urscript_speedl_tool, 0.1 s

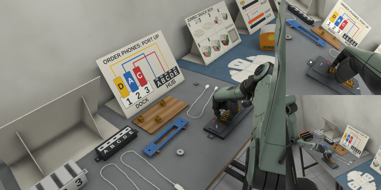R 237 618 688, -3 100 3, -65 -4 76, 9, tips 20 36 149, 21 74 151, 8 54 76, -13 52 68. Base. Camera 660, -8 56 83, 99 14 0

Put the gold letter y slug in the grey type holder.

speedl(in_tool([0.001, 0.001, -0.023, 0.00, 0.00, 0.00]), a=5)
rq_move(235)
set_thumb([0.000, 0.000, 0.000])
set_index([0.000, 0.000, 0.000])
set_middle([0.000, 0.000, 0.000])
set_ring([0.000, 0.000, 0.000])
set_base([0.000, 0.000, 0.00])
